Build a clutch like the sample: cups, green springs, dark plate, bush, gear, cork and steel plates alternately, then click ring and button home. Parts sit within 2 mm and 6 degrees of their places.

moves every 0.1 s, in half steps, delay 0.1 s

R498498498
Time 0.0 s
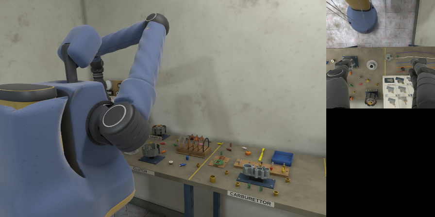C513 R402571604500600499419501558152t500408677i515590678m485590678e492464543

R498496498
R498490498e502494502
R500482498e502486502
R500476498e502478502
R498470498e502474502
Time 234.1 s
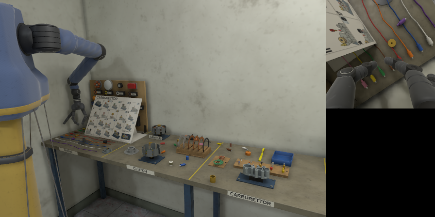C513 R316632743507598484407501464069t500480677i515518678m485626655e379485698

R515516534504500500500
R517518534
R519518532502498502500
R519518528502500502500
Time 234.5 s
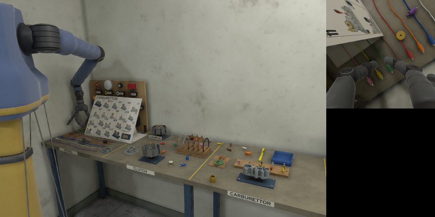C513 R320637751507599485407501464069t500480677i515518678m485626655e377488698

R520514518502510500500e488518502
R520510504498518498500
R522506494498522496500
R520504492498522496500
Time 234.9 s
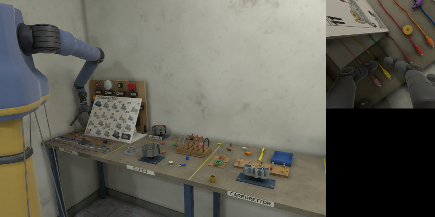C513 R325641754505599484404501472069t500480677i515518678m485626655e376491698

R512502492498514498500
hold
hold
hold
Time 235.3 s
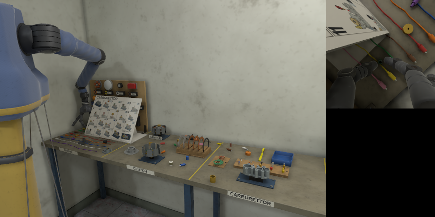C513 R327641754505598482402502480069t500480677i515518678m485626655e378493698

R500506500
R500516502
R500518500
R498512498
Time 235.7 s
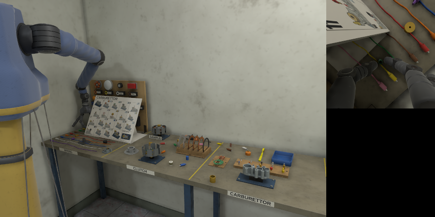C513 R327644754505598482402502480069t500480677i515518678m485626655e377495698

R498510498
R498510498
hold
hold
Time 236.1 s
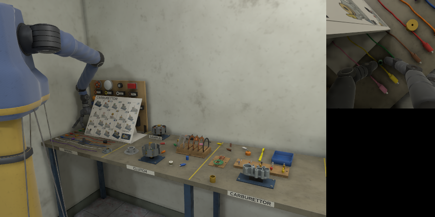C513 R327647754505598482402502480069t500480677i515518678m485626655e375497697

hold
hold
Rt500506500i500492499
hold
Ri500492499
